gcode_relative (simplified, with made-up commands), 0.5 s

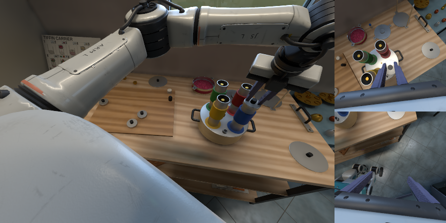R 269 -349 305, 0 0 -100, 0 -100 0, 128. L 575 -13 254, 38 3 -92, 8 -100 0, 27. Base. Head 36 49. Camera 133 46 554, 53 39 -75, 59 -81 0

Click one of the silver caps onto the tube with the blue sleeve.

T2 G91 G1 X-0.9 Y0.6 Z18.0 A0.0 B0.0 C0.0 S27.6
